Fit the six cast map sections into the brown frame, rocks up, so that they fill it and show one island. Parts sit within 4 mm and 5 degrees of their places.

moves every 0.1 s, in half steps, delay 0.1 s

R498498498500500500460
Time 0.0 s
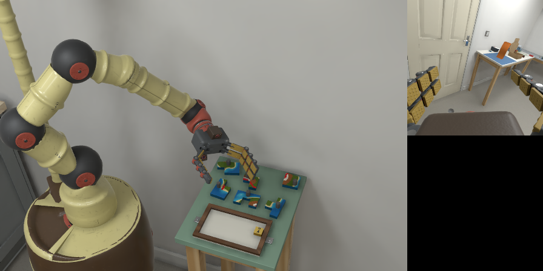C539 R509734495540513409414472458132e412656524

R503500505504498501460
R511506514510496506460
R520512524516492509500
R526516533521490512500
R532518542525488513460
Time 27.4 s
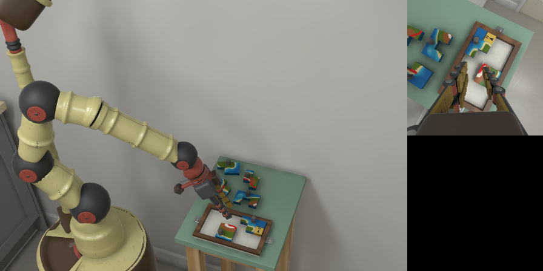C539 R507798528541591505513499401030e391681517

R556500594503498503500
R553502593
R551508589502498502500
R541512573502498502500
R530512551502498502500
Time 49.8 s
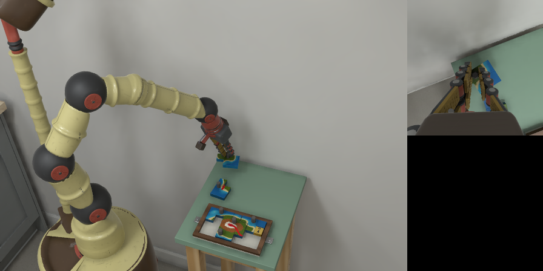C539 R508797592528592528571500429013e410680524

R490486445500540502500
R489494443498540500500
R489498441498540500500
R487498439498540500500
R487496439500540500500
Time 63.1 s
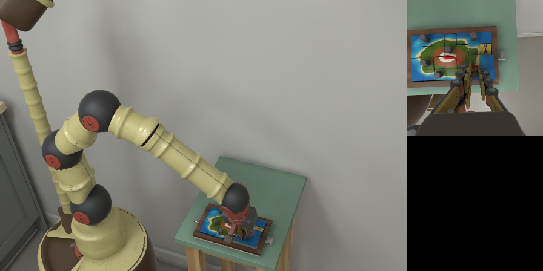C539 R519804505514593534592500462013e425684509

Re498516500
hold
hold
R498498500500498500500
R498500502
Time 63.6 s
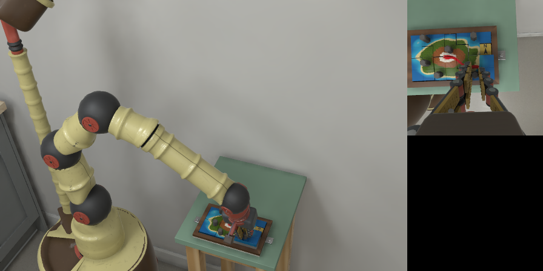C539 R519804505514593534592500462013e425685509

R498500502500498500500
R498500500
R496504501
R496508501
R496510501
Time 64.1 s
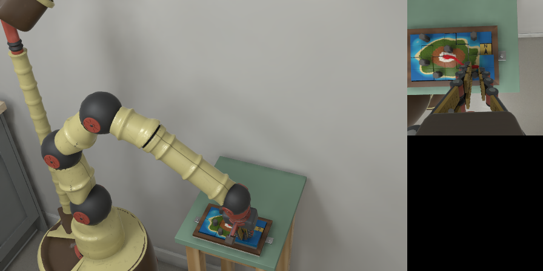C539 R519805505513593534593501463013e426686509

R498508500
R498508500
R498508500
R498508500
R498502500
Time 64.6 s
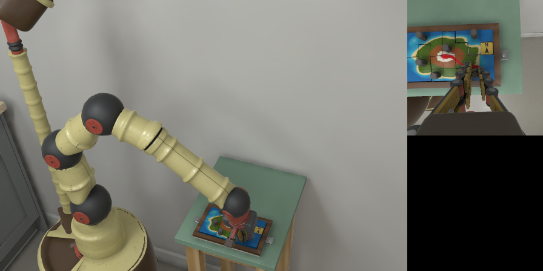C539 R519809505513593534593501463013e427686508

hold
R498498500
hold
hold
R498498500500500500517
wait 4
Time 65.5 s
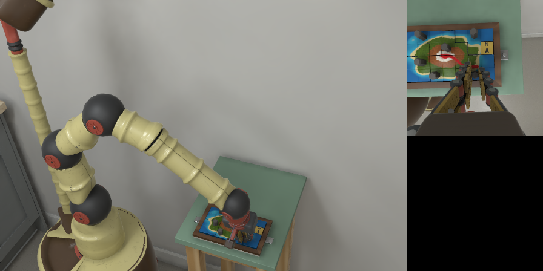C539 R519809505513593534593501463014e427687508

hold
hold
hold
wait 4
R497496503
hold
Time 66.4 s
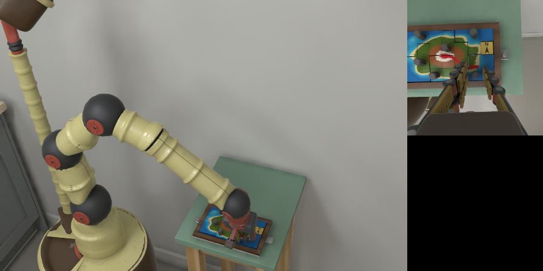C539 R519809505513593534593501463030e427687508

hold
hold
R498480498
R496458499
R489426496
R479408497
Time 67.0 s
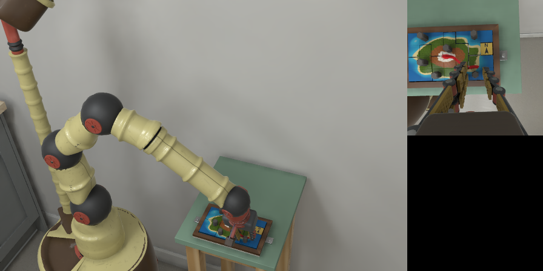C539 R519804505513593534593501463030e423684509

R464398494
R450404495
R452422496
R463446498
R482472500
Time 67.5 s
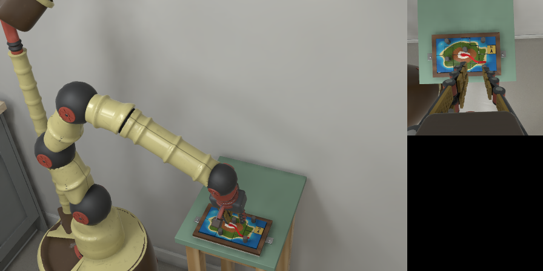C539 R509781504514593534593500463030e408679514

hold
hold
hold
hold
hold
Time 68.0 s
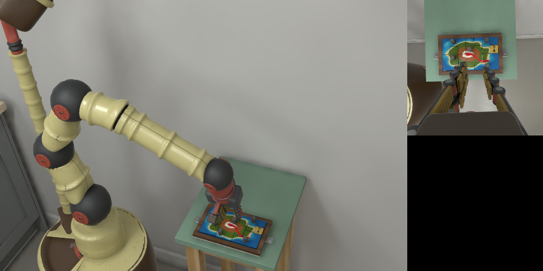C539 R508780504513593534593501463030e407679514

hold
hold
hold
hold
hold
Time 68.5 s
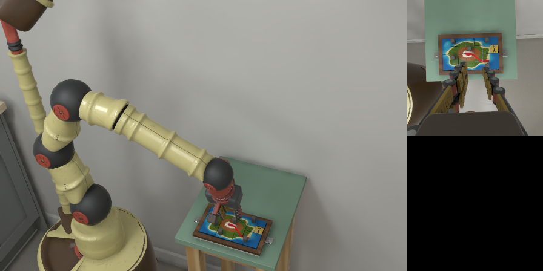C539 R508779504513593534593501463030e407679514

hold
hold
hold
hold
hold
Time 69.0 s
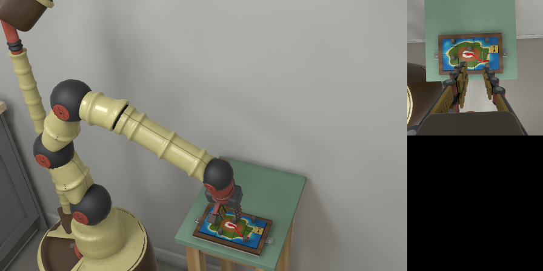C539 R508779504513593534593501463030e407679514

done
